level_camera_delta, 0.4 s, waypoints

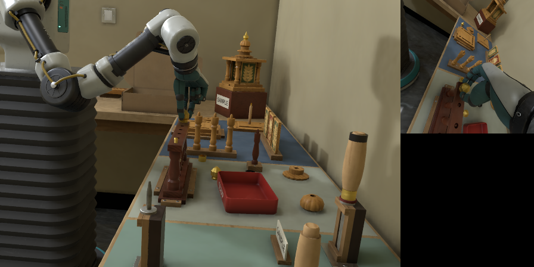R -31 183 984, 0 100 0, 27 0 96, 22, tips 16 28 124, 24 65 125, 6 64 125, -10 42 56, -22 42 51. Base. Camera 1117, 2 23 97, 100 -7 0

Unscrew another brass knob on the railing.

R499500500500534500507t500497500i500504500m500504500r501500500l501499501 B500500500
